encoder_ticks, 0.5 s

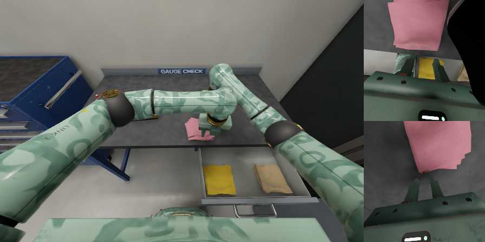R joints 63 14 -46 71 94 -132 -96, 576 -147 878, 0 0 -100, -1 100 0, 28. L joints 84 -8 -91 78 104 -105 115, 429 -121 892, 9 -1 -100, -8 -100 0, 45. Torso joints 314. Base. Head 0 52. Camera 151 0 1342, 62 0 -79, 0 -100 0
2766,2213,1522,2852,3113,549,960,28,3002,1952,1009,2931,3234,852,3359,45,314,0,0,2048,2047,2639

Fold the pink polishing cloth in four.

2784,2167,1495,2847,3130,532,1022,25,3004,2180,1016,3230,3274,815,3290,62,314,0,0,2048,2047,2638
